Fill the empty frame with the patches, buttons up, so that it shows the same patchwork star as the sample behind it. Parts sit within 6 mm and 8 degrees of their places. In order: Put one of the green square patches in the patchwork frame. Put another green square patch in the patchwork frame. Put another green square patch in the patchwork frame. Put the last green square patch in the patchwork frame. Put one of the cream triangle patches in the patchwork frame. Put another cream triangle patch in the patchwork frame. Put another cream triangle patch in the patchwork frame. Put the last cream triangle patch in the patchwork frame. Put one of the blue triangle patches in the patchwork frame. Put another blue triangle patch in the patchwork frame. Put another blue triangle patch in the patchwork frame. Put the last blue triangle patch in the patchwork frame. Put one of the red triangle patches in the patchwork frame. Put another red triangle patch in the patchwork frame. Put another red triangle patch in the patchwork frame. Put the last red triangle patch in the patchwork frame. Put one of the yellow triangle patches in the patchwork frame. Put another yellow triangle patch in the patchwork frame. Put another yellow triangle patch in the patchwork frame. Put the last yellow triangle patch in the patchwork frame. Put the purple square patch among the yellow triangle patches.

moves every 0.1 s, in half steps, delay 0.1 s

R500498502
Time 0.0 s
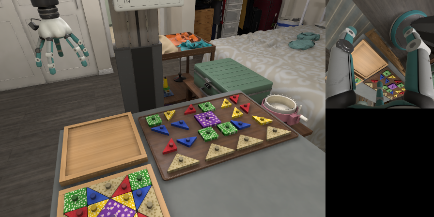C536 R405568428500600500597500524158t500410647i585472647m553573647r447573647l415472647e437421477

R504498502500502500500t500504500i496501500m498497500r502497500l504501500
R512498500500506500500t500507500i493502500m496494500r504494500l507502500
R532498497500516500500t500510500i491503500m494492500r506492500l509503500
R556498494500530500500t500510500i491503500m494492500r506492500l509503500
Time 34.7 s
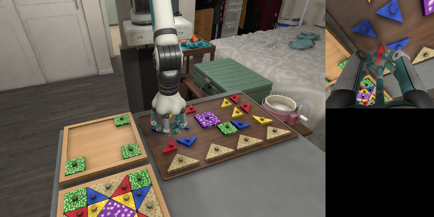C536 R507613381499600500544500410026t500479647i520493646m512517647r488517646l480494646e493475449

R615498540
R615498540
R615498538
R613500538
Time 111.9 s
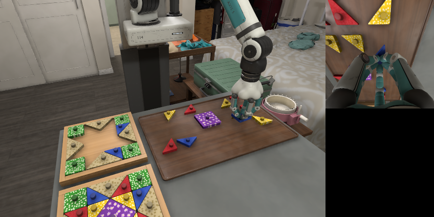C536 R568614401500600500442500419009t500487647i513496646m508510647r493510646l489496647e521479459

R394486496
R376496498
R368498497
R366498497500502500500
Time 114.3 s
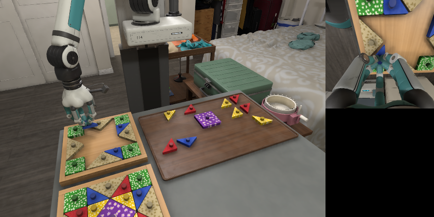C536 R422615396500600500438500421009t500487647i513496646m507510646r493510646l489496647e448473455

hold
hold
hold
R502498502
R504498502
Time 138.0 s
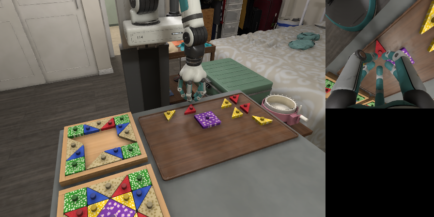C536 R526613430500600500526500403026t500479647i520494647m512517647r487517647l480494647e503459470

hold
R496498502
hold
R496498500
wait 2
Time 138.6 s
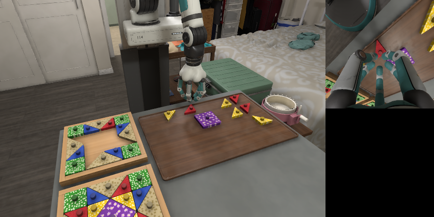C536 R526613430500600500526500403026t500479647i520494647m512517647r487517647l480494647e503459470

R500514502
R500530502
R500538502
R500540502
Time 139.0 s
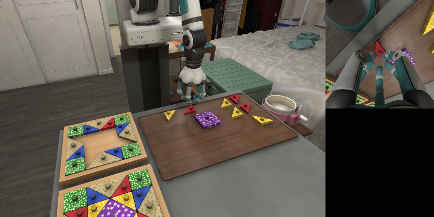C536 R526618430500600500526500403026t500479647i520494647m512517647r487517647l480494647e505463466

R498536502
R498528502t500502500i498500500m499499500r502498500l503501500
R498516500t500505500i495501500m497496500r504496500l506502500
R498506502t500505500r504496500l506502499
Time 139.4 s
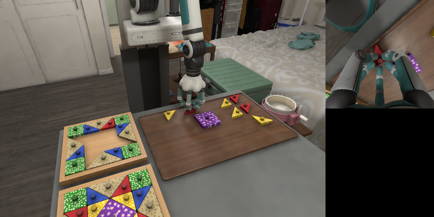C536 R526625430500600500526500403025t500480647i520494647m512517647r488516647l481494647e508468462

R498500502t500505500i495502500m497496500r504495500l506502499
Rt500505500i495502500m497496500r503495500l506502500
Rt500505500i495502500m497496500r503495500l505502500
Rt500506500m497495500r504494500
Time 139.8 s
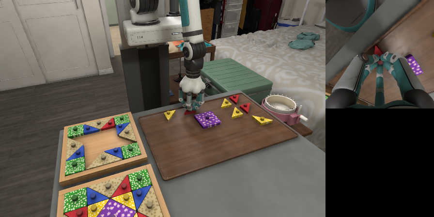C536 R526626430500600500526500403013t500486647i514495647m509512647r492511648l488496647e508468462

Rt500503498i496501497m498497498r503496497l504501497
R498500500t500506496i491503494m495493495r506492494l509503494
R498498500i490503494m495493494r506492493l510503494
R498484502i491503495r505492494l509503495
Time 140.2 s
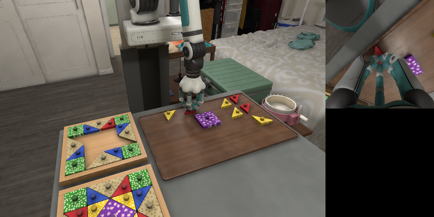C536 R526626430500600500526500403010t500487647i513496647m508511647r493510648l489496647e508468462

R498470502
R496454500500502500500
R490444494500508500500
R473448483500526500500
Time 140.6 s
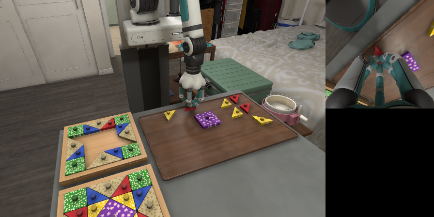C536 R526618429500600500525500403009t500488647i513496647m508511646r493510647l489496647e504462467

R453462468500542500500
R430480450500550500500
R412494437500552500500
R404500431500554500500
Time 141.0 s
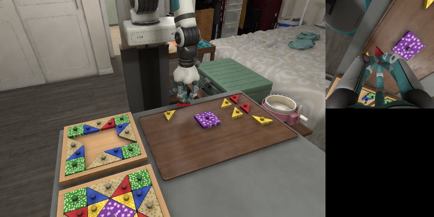C536 R514612421500600500493500400009t500488647i513496647m508511646r493510647l489496647e494460465

R402498429500556500500
R400498428500556500500
R400498428500554502500
R400498428500554502500
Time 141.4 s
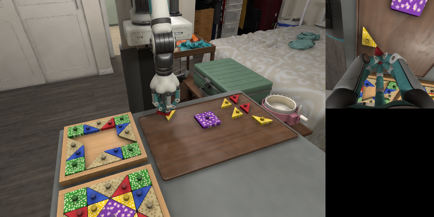C536 R493612404501600501452501412009t500488647i513496647m508511646r493510647l489496647e483464458

R400500428498554502500
R402502431498554502500
R404506433498554500500
R418510441500552500500
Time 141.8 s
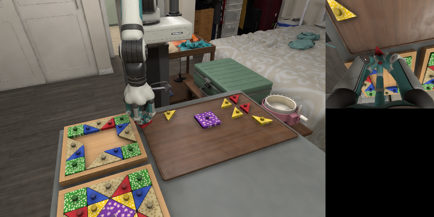C536 R471612388500600500421500439009t500488647i513496647m508511646r493510647l489496647e472471451

R436512452500550502500
R459510471498536502500
R480506487498520502500i492503496r504493496
R492502496498510500500
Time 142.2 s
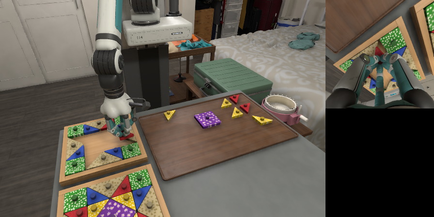C536 R459615379500600500406500467009t500488647i513496647m508511646r493510647l489496647e467476447

hold
hold
hold
hold
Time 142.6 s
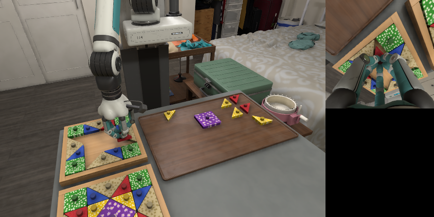C536 R458615379500600500405500470009t500488647i513496647m508511646r493510647l489496647e467477447

R502498502
hold
R502498502
hold
hold
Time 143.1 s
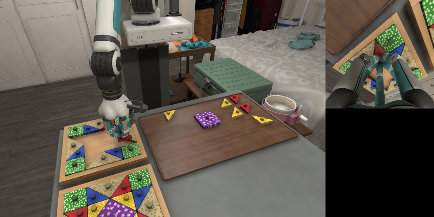C536 R459615379500600500405500470009t500488647i513496647m508511646r493510647l489496647e467477447

hold
R500506502t500506497m496494497l509502495
R500516502
R498522502
R500524502
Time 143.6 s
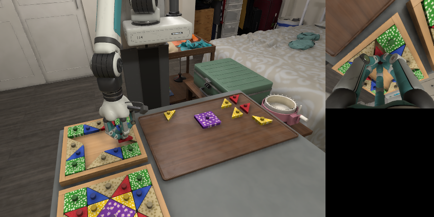C536 R459618379500600500405500470009t500488647i513496647m508511647r493510647l489496647e467479445

R504520500
R508514500t500504498i494502497m497495497r503495497l507502497
R506506502500500502500t500501499i498501499m499498499r501498499l502501499
R502502502t500499500i501500500m500501500r500501500l499500500
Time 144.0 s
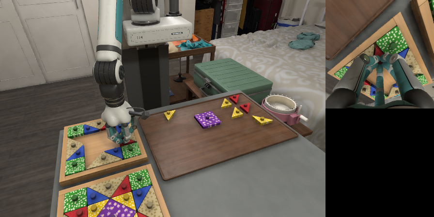C536 R460622379500600500405500470009t500488647i513496647m508511647r493510647l489496647e467481444

hold
R500500502t500499500i501500500m501501500r499501500
Rl499500500
Rt500497500i503499500m502502500r498502500l497499500
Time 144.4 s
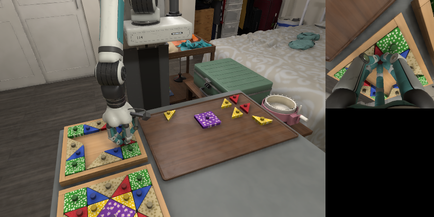C536 R460623379500600500405499470013t500486647i515495647m509513647r492511647l487496647e468481443

Rt500496500i504498500m503503500r498503500l496498500
Ri503499500m502503500
Ri501500500m501501500l497499500
R500496502r499501500
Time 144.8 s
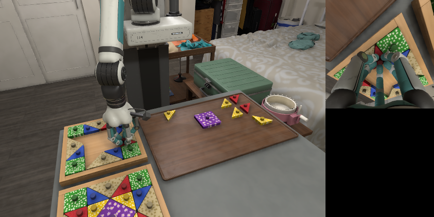C536 R460623379500600500405500470020t500482647i518494647m511515647r490514647l484495647e468481443

R500488502m499499500
R500478502
R502466502
R510460506500496500500t500499500m500501500
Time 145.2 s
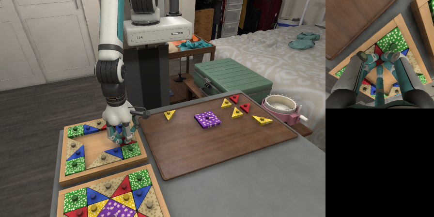C536 R460620379500600500405500470020t500482647i518495647m511515647r490515647l483494647e468478445

R531464515500490500500t500497500i502499500m502502500r498502500l497499500
R557474524500486500500r498502500
R587486535500484500500r498502500
R608494546500482500500
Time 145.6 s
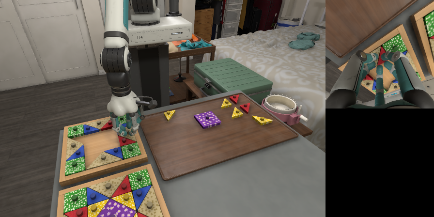C536 R467613382499600500407499464024t500480647i519494647m512516647r488516647l481494647e472473449

R618498552500482498500
R620498552500482498500
R622498552502480500500
R624500552502480500500
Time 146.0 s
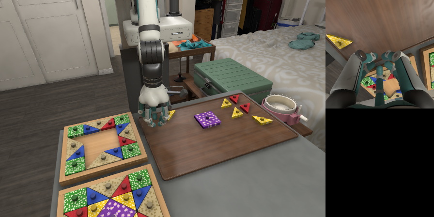C536 R496613394499600500414499450026t500479647i519494647m512517647r487517647l480493647e488468455

R622500552500482498500
R620498552500482498500
R620496552500482498500
R622498552500482498500
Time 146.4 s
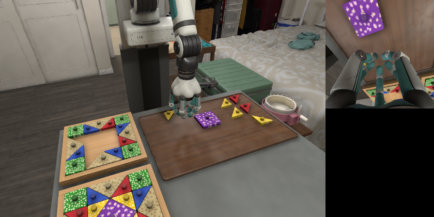C536 R523613405499600500422499437026t500479647i520494647m512517647r487517647l480493647e502467460

R622498552500480498500
R620498550500480498500
R620498550502482498500
R620498552502482498500
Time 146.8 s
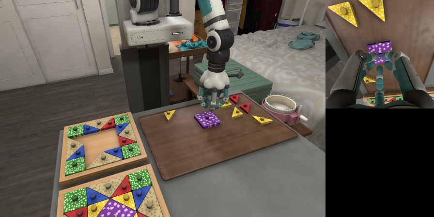C536 R550613416499600499432499427026t500479647i520494647m512517647r487517647l480493647e516469466

R620500552500482498500
R616498550500482498500
R601498544500482498500
R579500535500482498500
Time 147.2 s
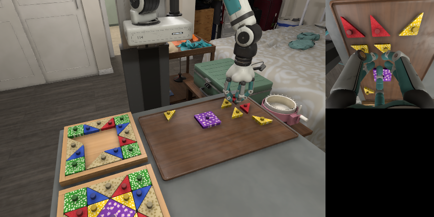C536 R577613427499600500443499418026t500479647i520494647m512517647r487517647l480493647e528473473

R547500522500488498500
R524498509500492498500
R508498504
R500498502
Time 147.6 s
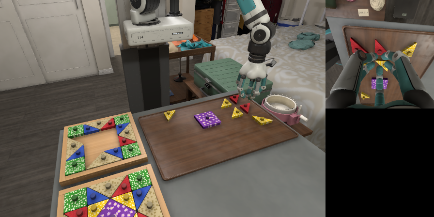C536 R586613431500600500450499414026t500479647i520494647m512517647r487517647l480493647e532475474

hold
hold
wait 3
R496496500
hold
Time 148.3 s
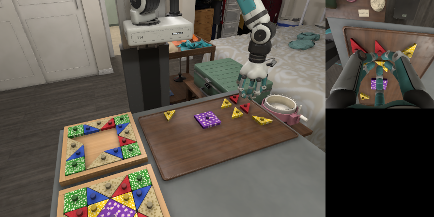C536 R587613431500600500450500413026t500479647i520494647m512517647r487517647l480493647e532475474

R496498502
hold
hold
R498512502
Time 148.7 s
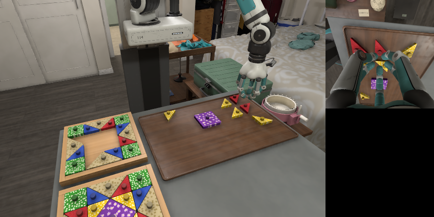C536 R586613431500600500450500413026t500479647i520494647m512517647r487517647l480493647e531475474

R498528504
R498538504
R498540502
R498536502500500500500
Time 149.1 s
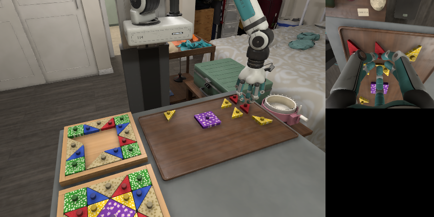C536 R586620432500600500450500413026t500479647i520494647m512517647r487517647l480493647e533479473

R498528502t500503500i497501500m498498500r502497500l503501500
R498514502t500506500i494502500m496495500r504495500l506502500
R498506502r504495499
Rt500506499i494502499m496495499r504494499l506502499
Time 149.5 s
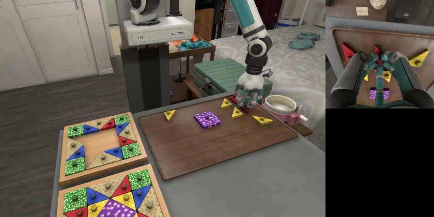C536 R586626432500600500450500413019t500483647i516495647m510514647r490514648l483494647e536483471

R498498500t500506499i494502499m496495499r504495499l506502499
Rt500505500i494502500m496495500r504495500l506502500
Rt500501500i497501499m499498499r502498499l502501499
Rt500504497i493502495m496494495r505494495l506502496
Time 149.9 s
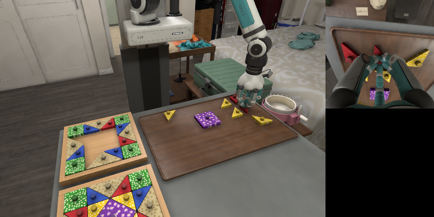C536 R586626432500600500450500413011t500487648i513496649m508511648r492511648l487496648e536483471

Rt500506496i491503494m495493494r506492494l508503494
Rt500506496r505493494
Ri492503495r505494495
R498490502t500505497l507502496
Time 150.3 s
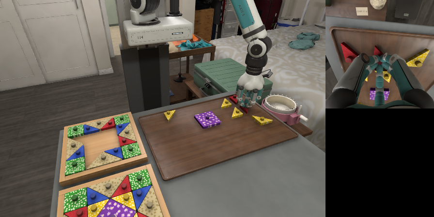C536 R586626432500600500450500413009t500487646i512496647m507511647r492510646l488496646e536483471

R498476502r505494496
R496460500
R492446500
R478446493
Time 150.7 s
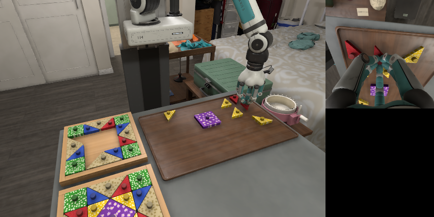C536 R586618432500600500450500413010t500487646i512496647m507510647r492510646l488496646e533478473

R455454482
R427470469
R401486457
R384498448
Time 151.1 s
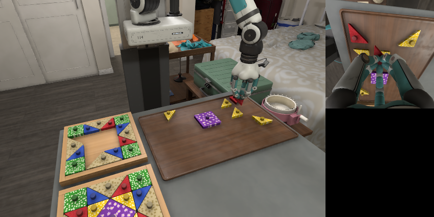C536 R571612425500600500450500413010t500487646i512496646m507510647r492510646l488496646e524471471

R378498446
R376498446
R376498446
R376498446
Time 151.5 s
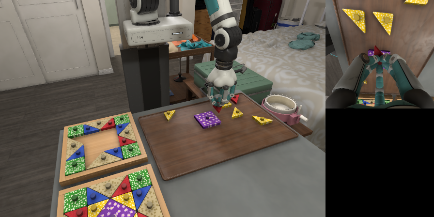C536 R544612412500600500450500413010t500487646i512496646m507510647r492510646l488496646e510467464

R376498444
R376498444
R376498446
R376498446
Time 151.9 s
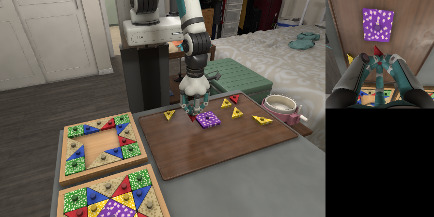C536 R517612400501600500450500413010t500487646i512496646m507510647r492510646l488496646e497467457

R376498446
R376498446
R376498446
R378498444
